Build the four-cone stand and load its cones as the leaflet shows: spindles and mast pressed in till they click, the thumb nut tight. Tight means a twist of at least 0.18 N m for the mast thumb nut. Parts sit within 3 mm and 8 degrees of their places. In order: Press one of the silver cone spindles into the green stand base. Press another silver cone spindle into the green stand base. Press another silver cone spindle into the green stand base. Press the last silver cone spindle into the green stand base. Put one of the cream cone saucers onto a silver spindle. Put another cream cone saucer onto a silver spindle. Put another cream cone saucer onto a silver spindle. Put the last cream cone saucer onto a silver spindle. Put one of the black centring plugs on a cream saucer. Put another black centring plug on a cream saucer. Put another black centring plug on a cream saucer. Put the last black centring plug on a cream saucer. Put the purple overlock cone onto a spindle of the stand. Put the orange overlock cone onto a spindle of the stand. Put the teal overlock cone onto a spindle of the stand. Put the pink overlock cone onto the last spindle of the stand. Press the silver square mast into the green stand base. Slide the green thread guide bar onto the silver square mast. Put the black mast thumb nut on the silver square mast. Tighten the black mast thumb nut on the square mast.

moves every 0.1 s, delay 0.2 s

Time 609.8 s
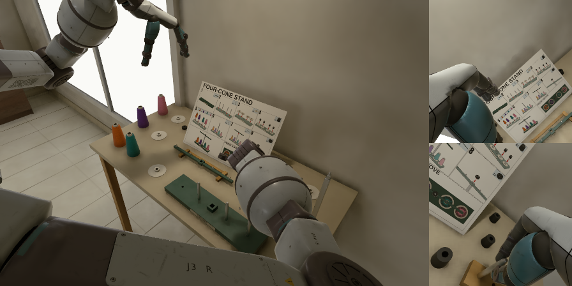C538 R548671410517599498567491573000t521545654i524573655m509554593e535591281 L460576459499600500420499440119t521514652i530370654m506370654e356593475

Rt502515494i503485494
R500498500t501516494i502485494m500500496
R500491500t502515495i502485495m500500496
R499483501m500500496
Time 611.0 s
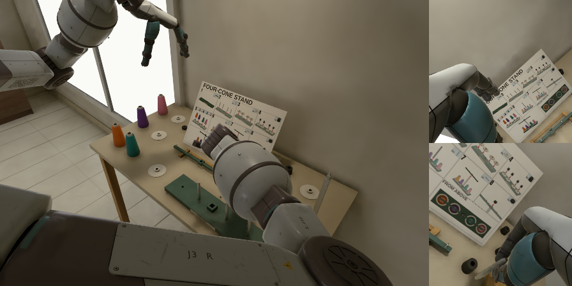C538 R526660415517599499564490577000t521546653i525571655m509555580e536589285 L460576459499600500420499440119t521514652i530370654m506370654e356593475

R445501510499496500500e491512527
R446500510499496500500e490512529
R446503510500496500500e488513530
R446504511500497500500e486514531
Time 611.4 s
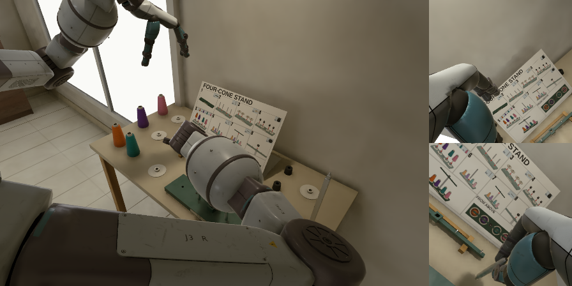C538 R503660420517598499559490580000t521546653i525571655m509556578e533594296 L460576459499600500420499440119t521514652i530370654m506370654e356593475

R448503511500497500500e484514532
R451505509499497500500e484514530
R462508506499497500500e486513523
R475508505e490509515
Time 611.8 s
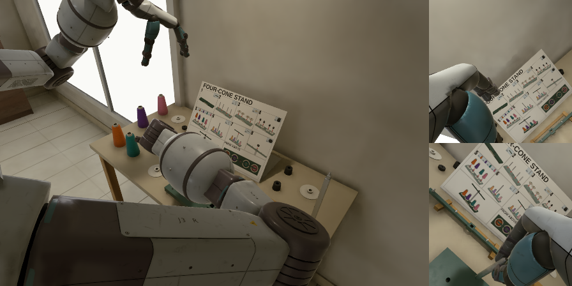C538 R481662425517598500555490583000t521546653i525571655m509556578e527599309 L460576459499600500420499440119t521514652i530370654m506370654e356592475

R488506502
hold
hold
hold
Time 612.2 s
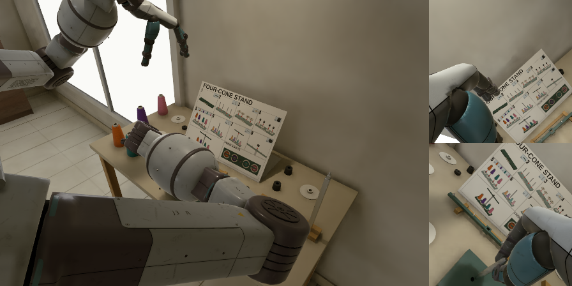C538 R471665426518598500553490584000t521546653i525571655m509556578e523603316 L460576459499600500420499440119t521514652i530370654m506370654e356593475

hold
R499502501t504515495
R499505501
R499506501
R500505500
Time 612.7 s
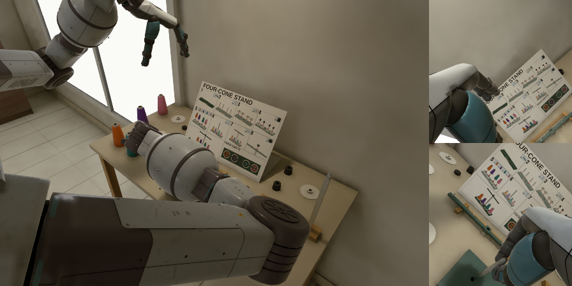C538 R471665427517598500553490584000t521546653i525571655m509556578e523604316 L460576459499600500420499440119t521514652i530370654m506370654e356593475

R500505500
R501506500
R501506500
R501505500501500501500
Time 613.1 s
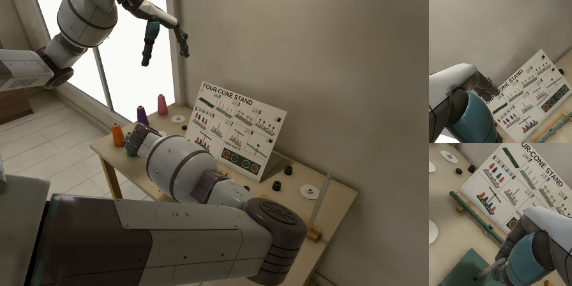C538 R471667427517598500553491584000t522546653i525571655m509556578e522605316 L460576459499600500420499440119t521514652i530370654m506370654e356593475

R501506499501500502500
R502508498501500502500
R502510498501500502500
R500500500500500500500
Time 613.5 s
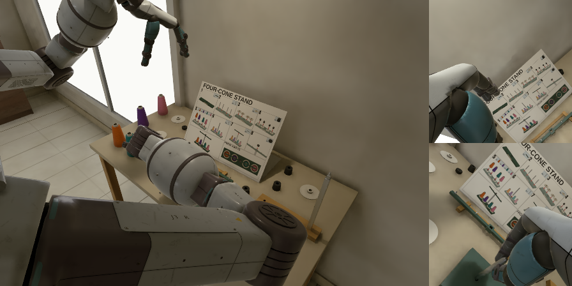C538 R471669427516599501554490584000t522547653i525571655m509556578e522606315 L460576459499600500420499440119t521514652i530370654m506370654e356593475

hold
R499500502
hold
hold
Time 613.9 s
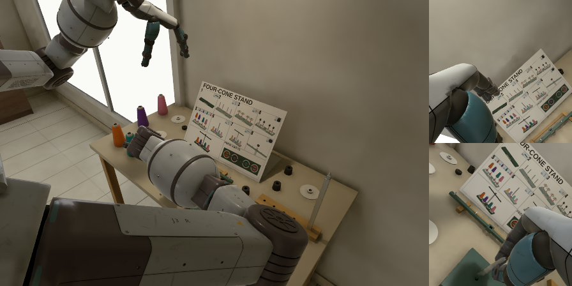C538 R472669427516599502554490584000t522547653i525571655m509556578e522606314 L460577459499600500420499440119t521514652i530370654m506370654e356593475

hold
R499495499500500501500
R499490500
R500491500
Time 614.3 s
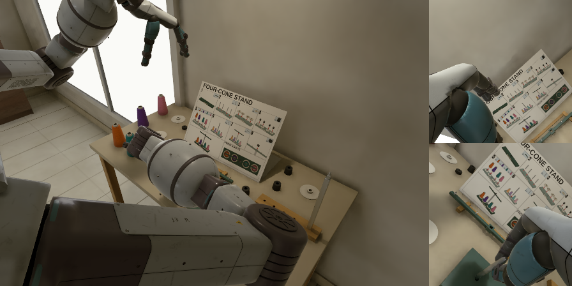C538 R471669427516599502554490584000t522547653i525571655m509556578e522607314 L460576459499600500420499440119t521514652i530370654m506370654e356593475

hold
hold
hold
R502502499
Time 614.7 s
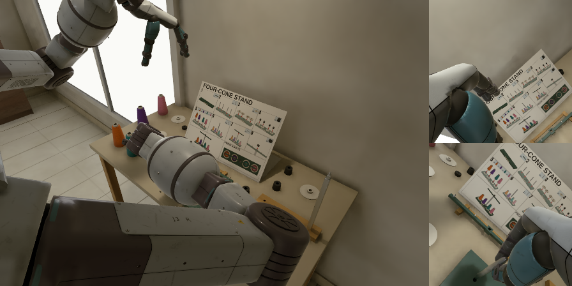C538 R471666427515599502554490584000t522547653i525571655m509556578e522606314 L460576459499600500420499440119t521514652i530370654m506370654e356593475

R504504499
R504504499
hold
hold
hold
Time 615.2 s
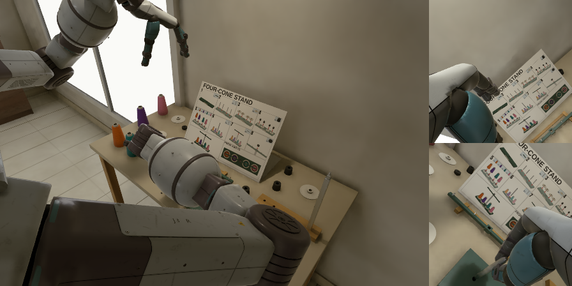C538 R472667426515599502554491584000t522547653i525571655m509556578e523606313 L460576459499600500420499440119t521514652i530370654m506370654e356593475

R500501500
R500502499
R500503499
R500504500
R500505500e500498501
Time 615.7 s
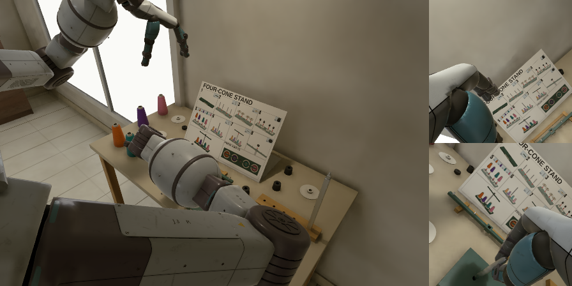C538 R472668426515599502554491584000t522547653i525571655m509556578e523606313 L460576459499600500420499440119t521514652i530370654m506370654e356593475

R500505500e500498501
R500504500
R499506500
R499505500
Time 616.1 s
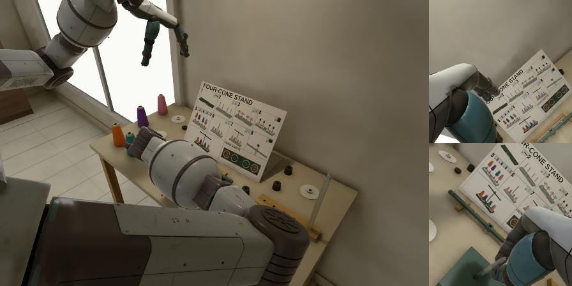C538 R473669426515599502554490584000t522547653i525571655m509556578e523606313 L460576459499600500420499440119t521514652i530370654m506370654e356592475

R499505500500499499500
R499505500
R500505500
R500506500
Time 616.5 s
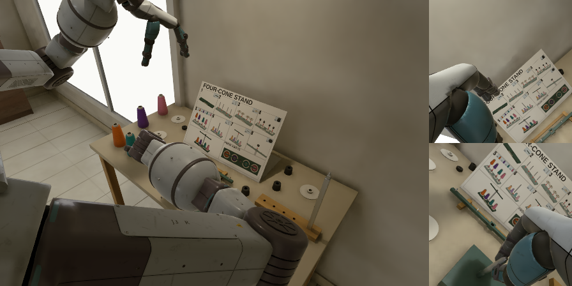C538 R472672426516599502553490584000t522547653i525571655m509556578e522607313 L460576459499600500420499440119t521514652i530370654m506370654e356592475

R501508500
R501509500
R501500500
hold
